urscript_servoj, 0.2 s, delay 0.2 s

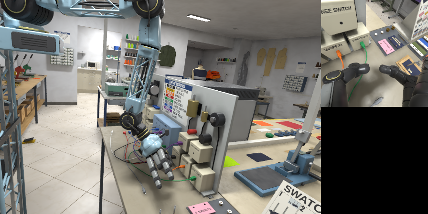R joints 30 80 -2 109 6 -55 87, 611 -374 120, 56 -45 -69, -56 -83 9, 23, tips 0 -24 158, 30 125 157, 0 22 160, -30 123 159. Torso joints 950. Base. Camera 230 -982 565, 43 87 -24, 90 -41 11
servoj([0.5275, 1.3975, -0.0330, 1.9073, 0.0984, -0.9657, 1.5150])
rq_move(217)
set_thumb([0.000, -0.024, 0.158])
set_index([0.030, 0.125, 0.157])
set_middle([0.000, 0.022, 0.160])
set_ring([-0.030, 0.123, 0.159])
set_torso([0.950])
set_base([0.000, 0.000, 0.0000])

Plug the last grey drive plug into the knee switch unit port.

servoj([0.4521, 1.4081, 0.0287, 1.9124, 0.5145, -0.9936, 1.5094])
set_ring([-0.030, 0.125, 0.157])
set_torso([0.946])
set_base([0.000, 0.000, -0.0001])
